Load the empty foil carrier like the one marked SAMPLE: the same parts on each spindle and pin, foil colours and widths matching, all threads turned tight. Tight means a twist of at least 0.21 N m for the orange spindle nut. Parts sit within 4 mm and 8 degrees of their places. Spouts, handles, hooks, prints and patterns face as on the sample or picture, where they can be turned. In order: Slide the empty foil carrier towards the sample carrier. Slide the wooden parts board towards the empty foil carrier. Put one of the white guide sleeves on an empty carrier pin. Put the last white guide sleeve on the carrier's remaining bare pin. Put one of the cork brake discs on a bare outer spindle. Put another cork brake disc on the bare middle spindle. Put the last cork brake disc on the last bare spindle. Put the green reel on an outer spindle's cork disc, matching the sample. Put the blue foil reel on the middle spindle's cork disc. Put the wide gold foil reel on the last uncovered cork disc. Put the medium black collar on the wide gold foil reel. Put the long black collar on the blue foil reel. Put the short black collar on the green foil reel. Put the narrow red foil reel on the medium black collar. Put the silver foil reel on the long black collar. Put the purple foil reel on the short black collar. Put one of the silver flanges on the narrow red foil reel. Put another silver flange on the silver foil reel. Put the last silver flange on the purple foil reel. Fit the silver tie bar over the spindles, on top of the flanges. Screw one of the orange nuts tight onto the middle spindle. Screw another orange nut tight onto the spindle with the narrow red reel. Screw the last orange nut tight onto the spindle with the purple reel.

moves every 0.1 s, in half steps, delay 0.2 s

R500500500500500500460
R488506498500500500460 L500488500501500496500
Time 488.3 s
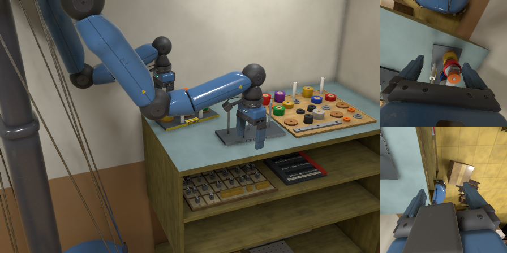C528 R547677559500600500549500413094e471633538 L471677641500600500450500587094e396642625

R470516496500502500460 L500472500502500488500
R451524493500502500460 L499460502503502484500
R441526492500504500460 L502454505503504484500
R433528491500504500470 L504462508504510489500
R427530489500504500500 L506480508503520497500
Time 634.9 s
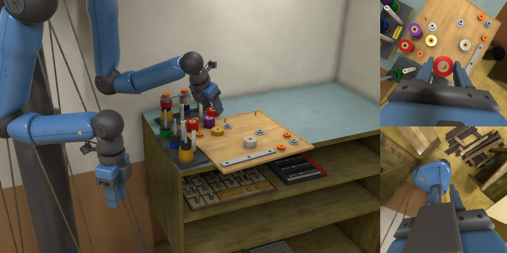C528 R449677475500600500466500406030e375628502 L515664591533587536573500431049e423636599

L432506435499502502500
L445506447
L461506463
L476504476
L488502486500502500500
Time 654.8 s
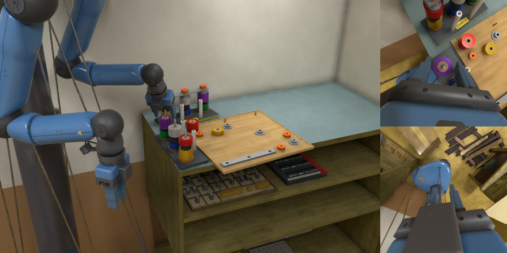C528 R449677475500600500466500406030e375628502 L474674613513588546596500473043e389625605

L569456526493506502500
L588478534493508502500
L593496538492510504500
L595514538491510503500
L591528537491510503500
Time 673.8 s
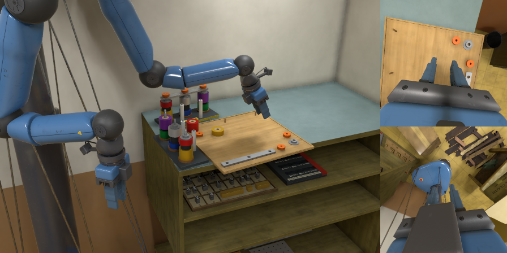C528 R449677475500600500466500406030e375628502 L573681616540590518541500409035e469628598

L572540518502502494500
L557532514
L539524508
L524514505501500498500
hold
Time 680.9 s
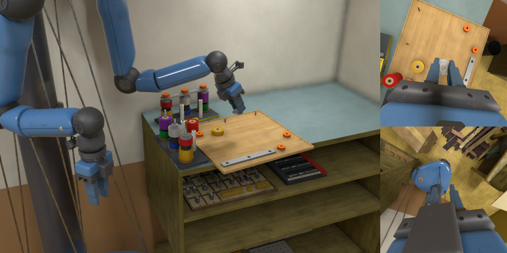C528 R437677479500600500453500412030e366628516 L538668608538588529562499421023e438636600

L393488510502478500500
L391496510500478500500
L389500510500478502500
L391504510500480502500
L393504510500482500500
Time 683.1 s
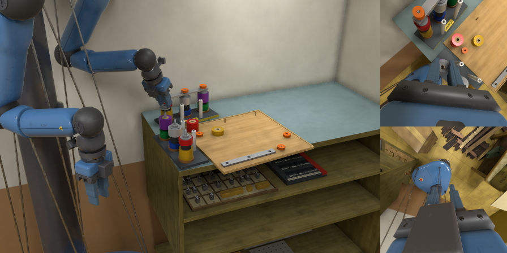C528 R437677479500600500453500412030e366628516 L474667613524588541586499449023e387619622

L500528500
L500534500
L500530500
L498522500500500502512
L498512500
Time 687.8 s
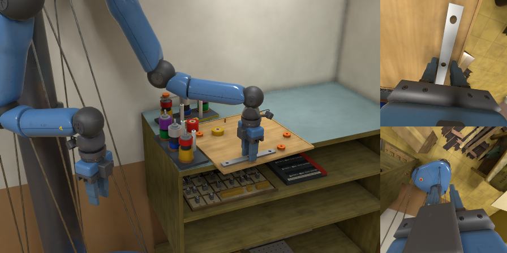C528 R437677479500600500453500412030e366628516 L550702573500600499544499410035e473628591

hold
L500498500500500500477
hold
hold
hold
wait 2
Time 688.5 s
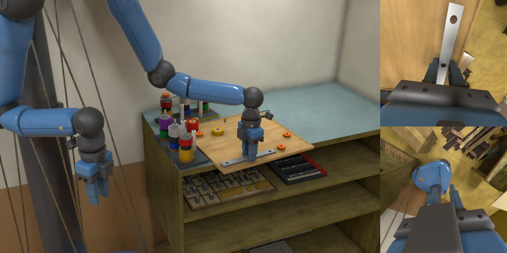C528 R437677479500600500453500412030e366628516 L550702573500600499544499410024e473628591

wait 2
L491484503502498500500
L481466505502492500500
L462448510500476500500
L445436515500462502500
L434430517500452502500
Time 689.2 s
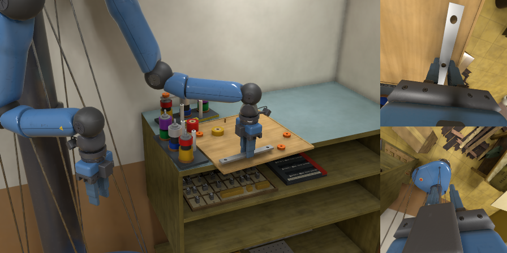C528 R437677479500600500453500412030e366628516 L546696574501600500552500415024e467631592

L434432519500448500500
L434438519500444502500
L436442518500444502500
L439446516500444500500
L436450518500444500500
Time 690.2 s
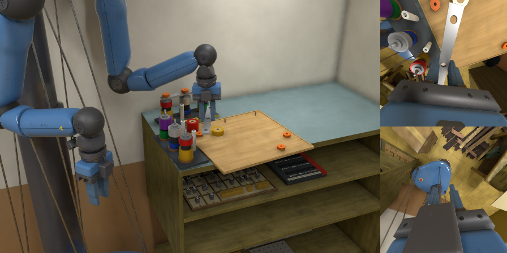C528 R437677479500600500453500412030e366628516 L509667584506600499600494500024e432636601

L411504524500450510500
L421506521501458508500
L436504518501470506500
L456502511501482504500
L472502508502490502500
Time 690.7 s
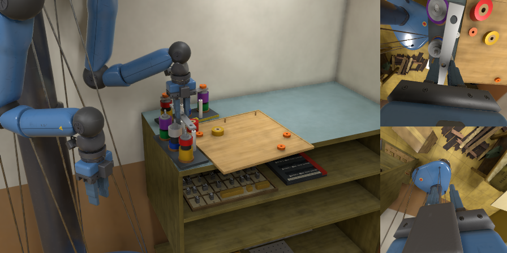C528 R437677479500600500453500412030e366628516 L487668590501600500591500540024e411633604

L487502504500494500500
hold
hold
hold
hold
hold
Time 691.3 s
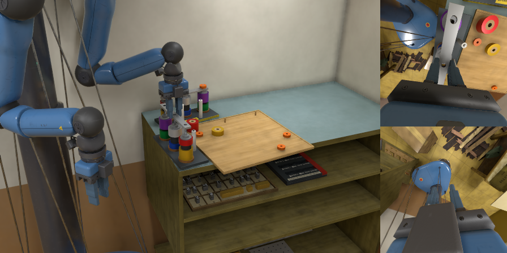C528 R437677479500600500453500412030e366628516 L483668591500600500589500545024e407632605

hold
L500508498
L500516498
L498522498
L498526500
L500524500
L500520500500500500511
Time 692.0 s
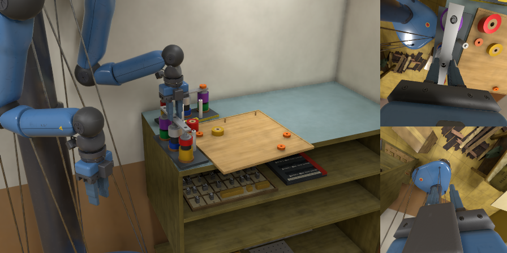C528 R437677479500600500453500412030e366628516 L483672591500600500589500545024e406631605

L500512500
hold
hold
hold
hold
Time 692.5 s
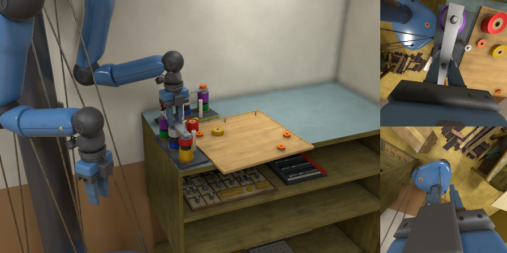C528 R437677479500600500453500412030e366628516 L483676591500600500589500545035e406631605

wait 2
L500482500500498500506
L502464502
L513456516502500498500
L529458533505500497500
L548472553505498495500
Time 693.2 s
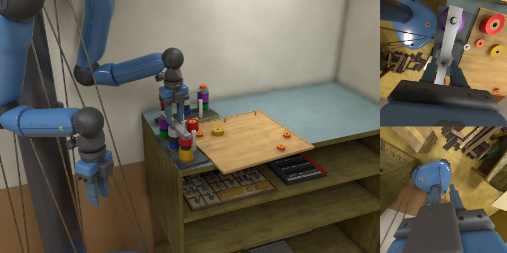C528 R437677479500600500453500412030e366628516 L484671592500600500589500546035e408632604

L559492569507496495500
L563520571502496500500
L558546566495496505500
L546566554493496505500
L536574540
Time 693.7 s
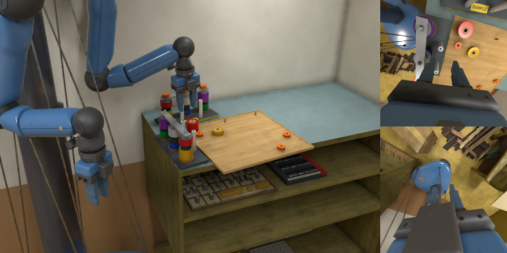C528 R437677479500600500453500412030e366628516 L498669608502600502588497548041e422635598

L524570526500498500500
L515560517
L509542510
L505526505
L502512502
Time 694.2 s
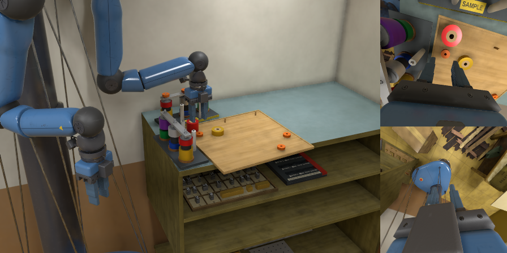C528 R437677479500600500453500412030e366628516 L505687616500600500587500550041e428636598

hold
hold
hold
hold
L500516500
L500534500
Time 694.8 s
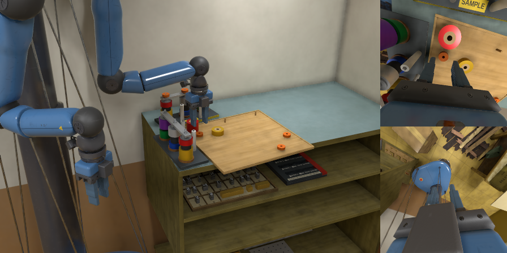C528 R437677479500600500453500412030e366628516 L506689617500600500587500550041e428636598

L500546500
L500548500
L500538500
L500524500
L498512500
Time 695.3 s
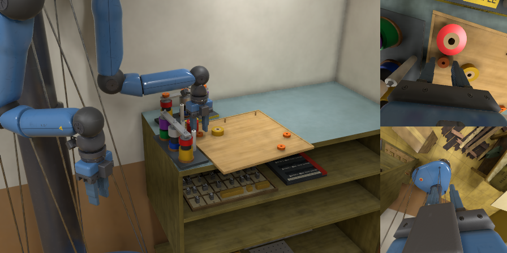C528 R437677479500600500453500412030e366628516 L506700617500600500587500550041e428636598

hold
hold
L500498500500500500477
hold
hold
hold
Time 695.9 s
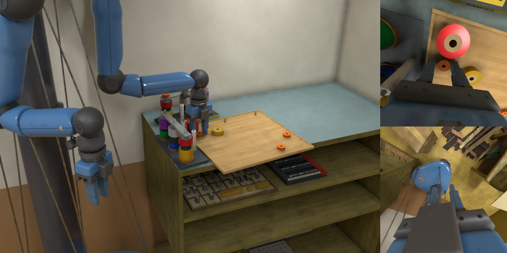C528 R437677479500600500453500412030e366628516 L505702617500600500587500550041e428636598

hold
hold
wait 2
L500484498500498500500
L497462495500492500500
L491438490500482502500
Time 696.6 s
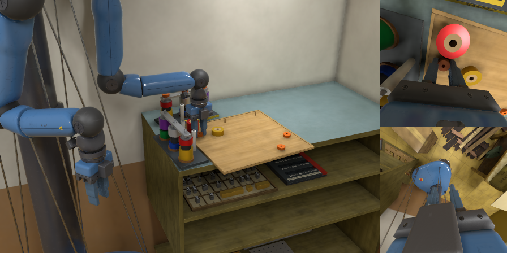C528 R437677479500600500453500412030e366628516 L506700617500600500586500551028e428636598

L488418486500472502500
L485406481500462500500
L478404476500454500500
L466418462498452502500
L454434448498450502500
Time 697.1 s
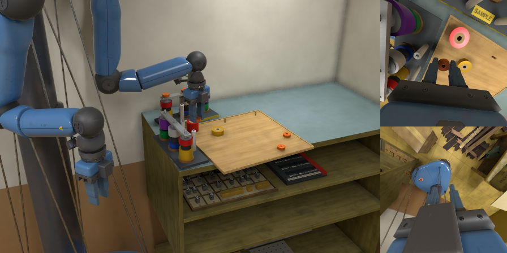C528 R437677479500600500453500412030e366628516 L502678612501600501568499573028e425636598

L444460436500452502500
L439482431500458502500
L445494438498468500500
L456500450498476500500
L469502466498484502500
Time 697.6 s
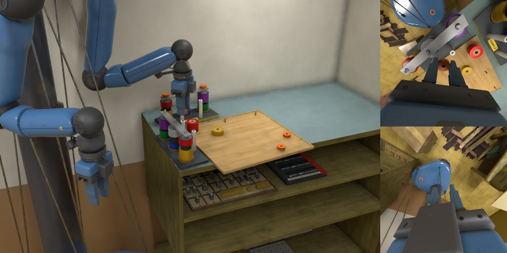C528 R437677479500600500453500412030e366628516 L488668596500600500534500594028e412633601

L483500479500490502500
L491500490500496500500
hold
hold
L500500500
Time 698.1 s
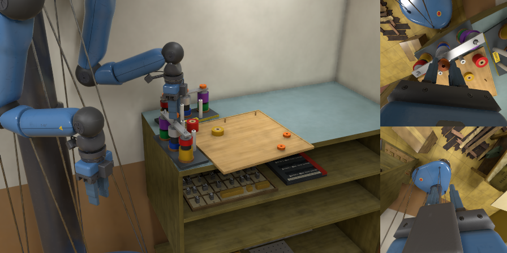C528 R437677479500600500453500412030e366628516 L483669591500600500526500597028e407632605

hold
hold
hold
L500508498
L498514498
L498518500
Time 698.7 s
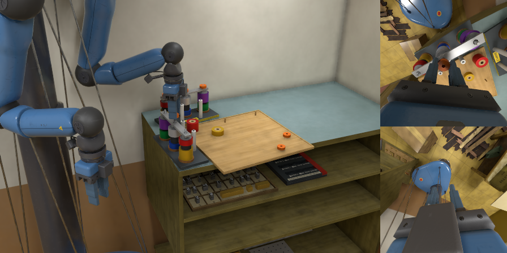C528 R437677479500600500453500412030e366628516 L483669591500600500526500597028e407632605

L498516500
L500510500
hold
hold
L498502500500544500500
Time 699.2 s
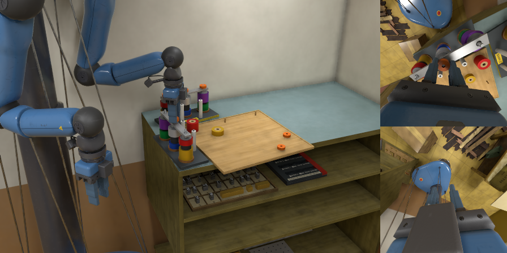C528 R437677479500600500453500412030e366627516 L483672591500600500526500597028e406631605

L498502500500590502500
L498502500500606502500
L498502498500608500500
L498502498498608500500
L498502498500608502500
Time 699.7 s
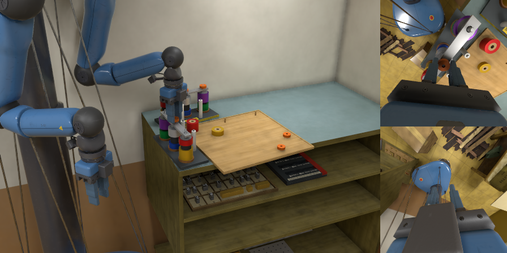C528 R437677479500600500453500412030e366628516 L483672591500600500577500563028e406631606

L498502498500608502500
L498502498500608502500
L498504498500608500500
L496504497500608500500
L496504497500608502500
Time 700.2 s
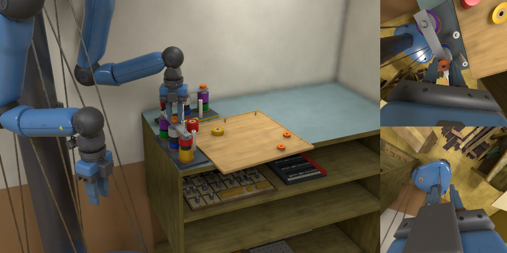C528 R437677479500600500453500412030e366628516 L483672591500600500595500468028e406631605

L496504497500606502500
L496504499500608502500
L496504499500600502510
L496504499500564502500
L496504499500528502500
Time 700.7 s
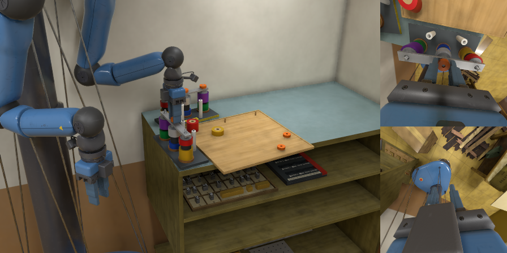C528 R437677479500600500453500412030e366628516 L483672591500600500525500403028e406631605

hold
hold
hold
hold
hold
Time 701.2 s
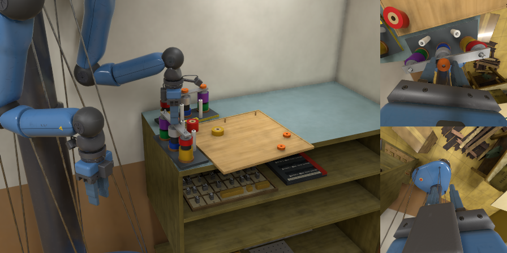C528 R437677479500600500453500412030e366628516 L483673591500600500505500400038e406631605

hold
L500498500500452500500
L500498500500402500500
L500500500502384500500
L500500500502382500500
L500500500500382500500
L500500500500382500500
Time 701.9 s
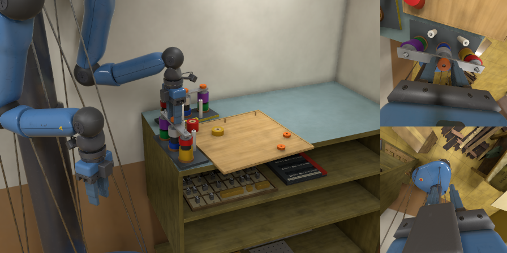C528 R437677479500600500453500412030e366628516 L483673591500600500567500426038e407631605

L500498500500382500500
L500498500500382500500
L500500500500382500500
L500500500500382500500
L500500500500382500500
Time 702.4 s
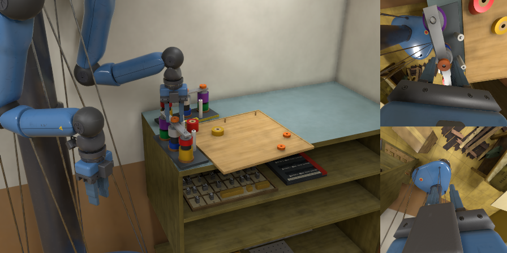C528 R437677479500600500453500412030e366628516 L483673591500600500596500528038e406631605

L500500500500382500500
L500500500500382502500
L500498500500382502500
L500498500500382500500
L500500500500382500500
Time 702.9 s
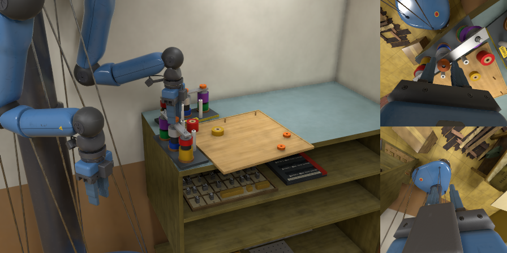C528 R437677479500600500453500412030e366628516 L483673591500600500517500599038e407631605

L500500500500382500500
L500500500500382500500
L500498500500382500500
L500498500500382500500
L500500500500382500500
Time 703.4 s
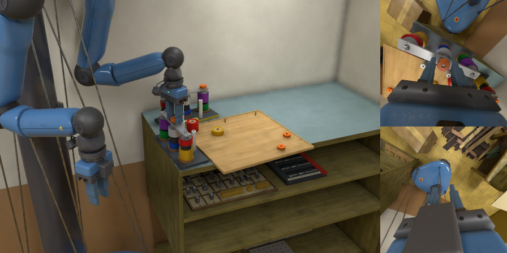C528 R437677479500600500453500412030e366628516 L483673591500600500419500558038e407631605

L500500500500382500500
L500500500500382500500
L500498500500382500500
L500500500500382500500
L500500500500390500480
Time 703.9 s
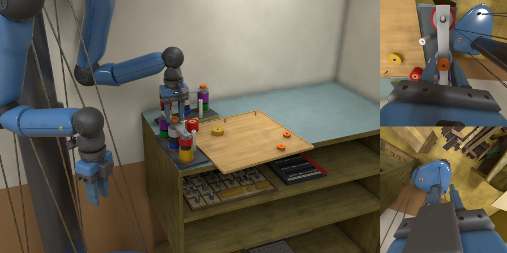C528 R437677479500600500453500412030e366628516 L483673591500600500412500453038e406631605

L500500500500430500500
L500498500500472500500
hold
L500500500
hold
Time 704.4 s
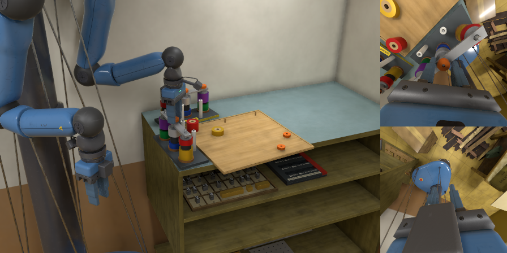C528 R437677479500600500453500412030e366628516 L483672591500600500459500409033e406631605

hold
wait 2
L500500500500550500500
L500500500500598500500
L500500500500616500500
L500500500500618500500
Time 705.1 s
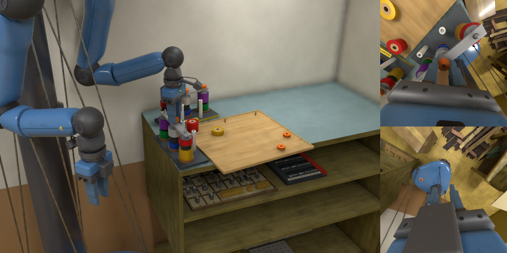C528 R437677479500600500453500412030e366628516 L483672591500600500437500422028e407631605

L500500500500618500500
L498500500500618500500
L498502500500618500500
L498502500500618500500
L498502500500618500500
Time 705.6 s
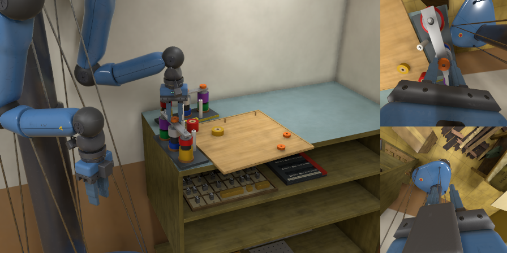C528 R437677479500600500453500412030e366628516 L483672591500600500402500521028e407631605

L498502500500618500500
L498502500500618500500
L498502500500618500500
L498502500500618500500
L498502500500618500500
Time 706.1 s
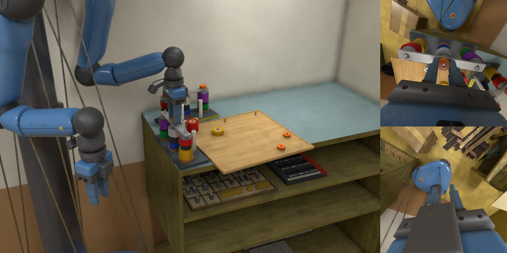C528 R437677479500600500453500412030e366628516 L483672591500600500476500597028e407631605

L498502500500618500500
L498502500500618500500
L498502500500618500500
L498502500500618500500
L498502500500620500500
